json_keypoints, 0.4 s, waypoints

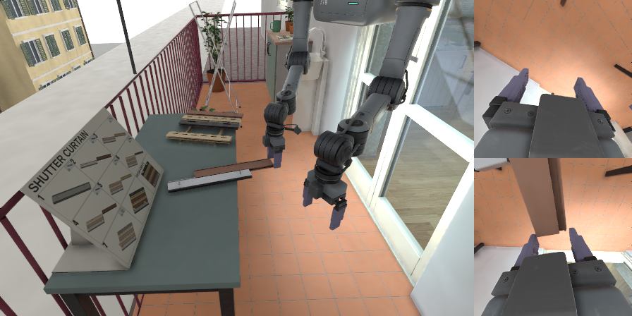R 361 27 15, 0 0 -100, -27 -96 0, 63. L 479 401 90, 0 0 -100, 0 -100 0, 94. Base. Camera 947 777 639, -41 -74 -54, -87 50 -3
{"right": {"points": [361.2, 26.9, 135.0, 371.9, 67.4, 15.1, 349.5, -12.7, 14.9]}, "left": {"points": [479.2, 400.8, 210.0, 479.1, 343.8, 90.0, 479.1, 457.8, 90.0]}, "base": [0.0, 0.0, 0.000]}

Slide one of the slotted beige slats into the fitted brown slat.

{"right": {"points": [345.1, 12.0, 134.8, 355.8, 52.4, 14.9, 333.3, -27.6, 14.8]}, "left": {"points": [479.6, 400.9, 210.2, 479.6, 343.9, 90.2, 479.6, 457.9, 90.2]}}
